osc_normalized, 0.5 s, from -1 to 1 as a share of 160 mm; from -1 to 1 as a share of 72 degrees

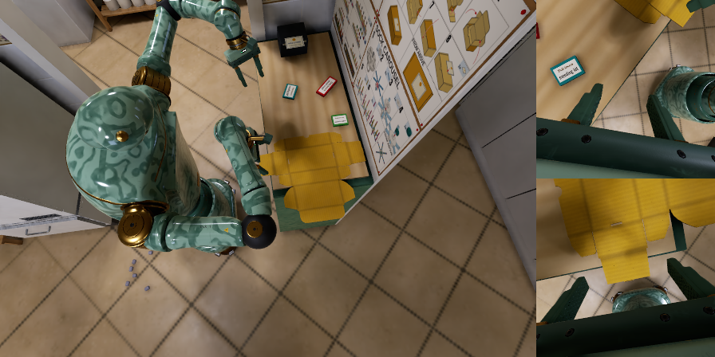R 438 -10 95, 36 -1 -93, 0 -100 1, 110. L 442 278 167, 22 -37 -90, -91 -42 -5, 62. Base. Camera 469 -402 911, -2 35 -93, 99 -12 -7

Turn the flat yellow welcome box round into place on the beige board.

[0.000, 0.000, 0.000, 0.000, 0.000, 0.000, -1.00, -0.140, -0.044, 0.089, 0.001, 0.019, -0.309, -0.08, 0.000, 0.000, 0.000]
